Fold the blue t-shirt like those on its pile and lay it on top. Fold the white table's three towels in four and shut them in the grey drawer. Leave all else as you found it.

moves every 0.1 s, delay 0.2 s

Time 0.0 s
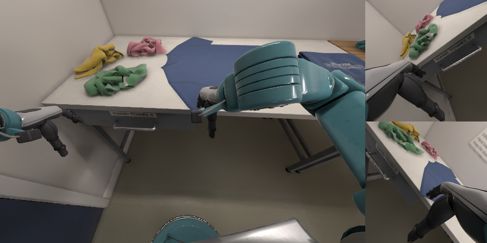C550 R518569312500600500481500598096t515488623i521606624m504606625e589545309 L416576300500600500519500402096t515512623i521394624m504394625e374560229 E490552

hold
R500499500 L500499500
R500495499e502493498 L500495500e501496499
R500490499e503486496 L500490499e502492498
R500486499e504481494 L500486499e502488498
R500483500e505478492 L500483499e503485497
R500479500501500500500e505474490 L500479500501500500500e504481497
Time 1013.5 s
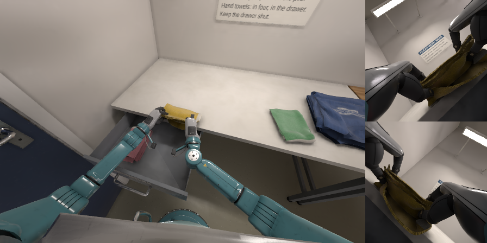C548 R509620357501556583501417556002t516534624i522552626m501551626e563605255 L476620368543556571471583452005t514465624i522446627m502445627e416603259 E505550

hold
R500501499 L499500499
R499501496 L498501497
R498502493 L497501494
R497502492 L497501492
R497501491 L496501492
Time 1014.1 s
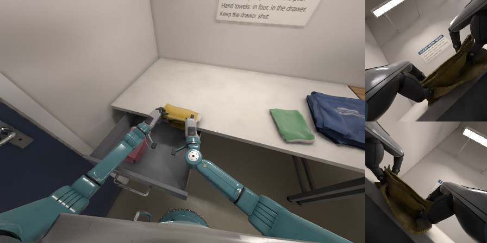C548 R509620357501556583501417556002t516534624i522552626m501551626e563606255 L476620368543556571471583452005t514465624i522446627m502445627e416603259 E505550

R497500491 L496501492
R497501491 L497501492
R497501490 L497501492
R497501490 L496500492
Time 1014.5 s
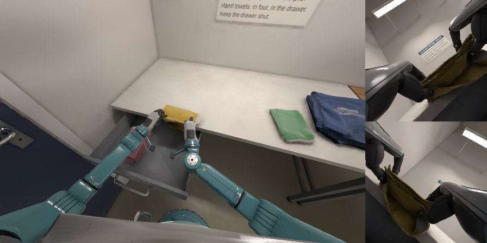C548 R507620353501556583501417556002t516534624i522552626m501551626e563606252 L475620364543556571471583452005t514465624i522446627m502445627e415603256 E505550

R497501491 L496501492
R498501493 L497501494
R499501495 L498500496
L499500498
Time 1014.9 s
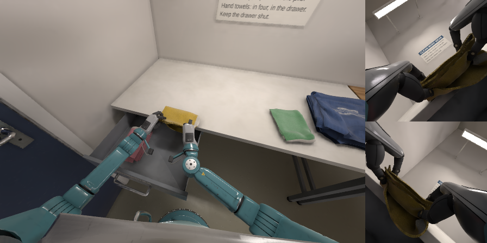C548 R506621349501556583500417556002t516534624i522552626m501551626e563607250 L473621360543557571471582452005t514465624i522446627m502445627e414603252 E505550

R500500499
hold
L500500500
hold
R501499501 L500499501
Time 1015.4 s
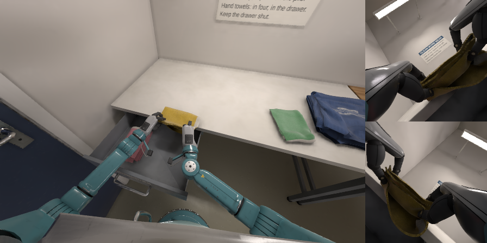C548 R505621348501556583500417556002t516534624i522552626m501551626e562608249 L473621359543557571471583452005t514465624i522446627m502445627e413604251 E505550

R501497503 L500497503
R502494505 L501495505
R503493507 L502493506
R504493509 L502493507
R504495510 L502494508
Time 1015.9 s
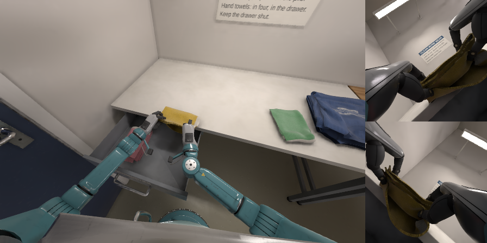C548 R506620349501556583501417556002t516534624i522553626m501551626e563607249 L473620360543556571471583452005t514465624i522446627m502445627e413603252 E505550

R504496510 L502497509
R504498510 L503499509
R504500510 L503500508
R504501510e502497509 L503501508
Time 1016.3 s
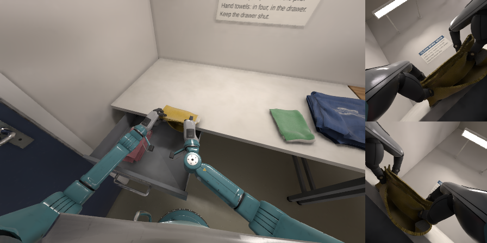C548 R507618353501556583501417556002t516534624i522553626m501551626e563607252 L474618364543556571471583452005t514465624i522446627m502445627e413603255 E505550

R504502510 L503502509
R505504510 L503504509
R504505508 L502505507
R503504507 L502504505
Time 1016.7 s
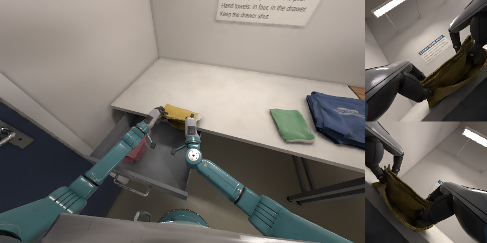C548 R509618357501556583501417556002t516534624i522553626m501551626e563605255 L476618367543556571471583452005t514465624i522446627m502445627e415602259 E505550

R502503505 L501503504
hold
hold
hold
